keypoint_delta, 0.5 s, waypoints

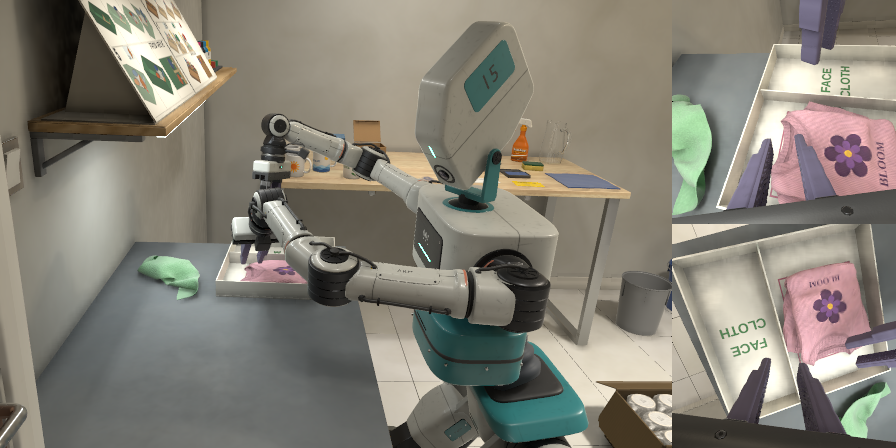R -155 513 1455, -4 99 -17, -38 -17 -91, 36. L -181 561 1318, -23 75 61, 95 3 32, 30. Base. Camera 632, 2 33 94, 100 -5 0

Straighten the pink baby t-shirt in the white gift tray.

R475505490488498523530506513 L486549521497493507498495504 B500500500
